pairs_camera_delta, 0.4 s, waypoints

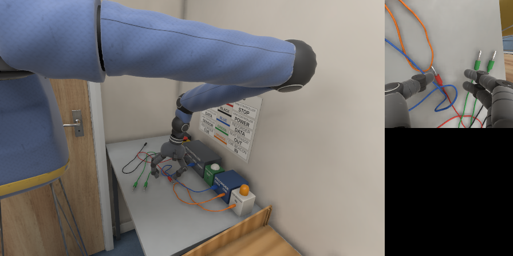R -123 221 941, -28 90 34, -95 -22 -21, 64, tips 0 -44 171, 15 43 172, -15 43 172. Base. Camera 612, 9 -92 -37

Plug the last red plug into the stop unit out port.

position x=-9 y=+17 z=+1 grip=+1 thumb thumb_x=+0 thumb_y=-1 thumb_z=+0 index index_x=+0 index_y=+0 index_z=+0 middle middle_x=+0 middle_y=+0 middle_z=+0
